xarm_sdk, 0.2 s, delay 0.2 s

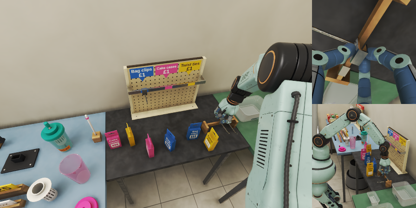R 473 -287 83, 11 0 -99, 99 -2 11, 11, tips 0 -22 149, 8 5 147, -7 5 147. Base. Camera 50 191 739, 67 -16 -72, -24 -97 0
arm.set_servo_cartesian([473.1, -287.4, 83.1, 173.7, 0.1, 89.1])
arm.set_gripper_position(64)
arm.move_thumb(0.0, -21.7, 148.6)
arm.move_index(7.8, 5.2, 146.9)
arm.move_middle(-7.2, 5.2, 147.2)
base.move(0.0, 0.0, 0.0)

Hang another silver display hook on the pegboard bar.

arm.set_servo_cartesian([488.8, -252.7, 147.5, 173.6, 0.1, 89.1])
arm.set_gripper_position(0)
arm.move_thumb(0.0, -7.4, 142.9)
arm.move_index(5.7, -1.0, 144.3)
arm.move_middle(-4.0, -2.2, 143.7)
base.move(-0.1, 0.0, 0.0)
